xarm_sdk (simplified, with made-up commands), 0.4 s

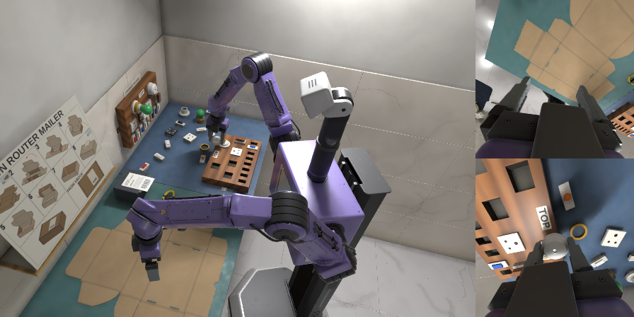R 275 -567 90, 1 0 -100, 90 -44 1, 50. L 554 140 273, 0 0 -100, 0 -100 0, 94. Base. Camera 473 655 1162, -18 -70 -69, -98 18 7
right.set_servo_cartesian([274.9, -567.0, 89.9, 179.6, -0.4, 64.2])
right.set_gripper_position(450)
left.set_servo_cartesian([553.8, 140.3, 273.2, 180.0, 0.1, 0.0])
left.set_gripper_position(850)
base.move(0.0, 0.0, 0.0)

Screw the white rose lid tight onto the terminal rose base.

right.set_servo_cartesian([234.0, -582.2, 86.2, 180.1, -0.1, 71.8])
right.set_gripper_position(397)
left.set_servo_cartesian([554.0, 140.4, 273.1, 180.0, 0.0, 0.0])
base.move(0.1, 0.0, 0.0)
